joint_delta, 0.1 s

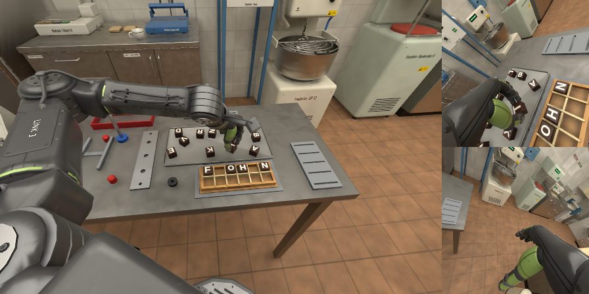R joints 144 77 -97 100 96 -99 24, 391 -412 348, 0 0 -100, 100 0 0, 96, tips 15 -12 123, 21 106 124, 4 106 125, -13 107 122, -28 104 102. L joints 94 56 -95 123 56 -72 71, 469 183 71, 0 -1 -100, -100 6 0, 24, tips 15 -26 125, 24 -64 126, 7 -65 126, -10 -41 58, -21 -40 53. Torso joints 392. Base. Head 27 47. Camera 93 35 482, 61 31 -73, 45 -89 0

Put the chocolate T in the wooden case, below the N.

R494511496515496509503500 L503485518480575554385485t501491498i499505499m500505499r500500500l500499499 T509 B500500500
